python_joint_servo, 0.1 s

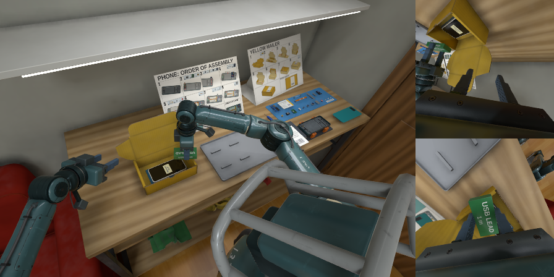R joints 95 11 -85 66 92 -97 -10, 543 -31 108, 0 1 -100, -91 42 1, 43. L joints 87 68 -75 101 104 -47 -13, 565 243 195, 59 -59 -55, 69 73 -4, 52. Torso joints 253. Base. Camera 64 186 792, 55 -36 -75, -48 -87 6
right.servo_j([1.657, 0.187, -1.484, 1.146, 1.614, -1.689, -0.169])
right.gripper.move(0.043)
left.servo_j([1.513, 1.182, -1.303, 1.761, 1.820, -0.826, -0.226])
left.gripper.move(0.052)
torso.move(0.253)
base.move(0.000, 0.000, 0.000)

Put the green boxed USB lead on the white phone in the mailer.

right.servo_j([1.651, 0.034, -1.475, 0.991, 1.593, -1.680, -0.382])
right.gripper.move(0.036)
left.servo_j([1.515, 1.181, -1.301, 1.760, 1.821, -0.827, -0.226])
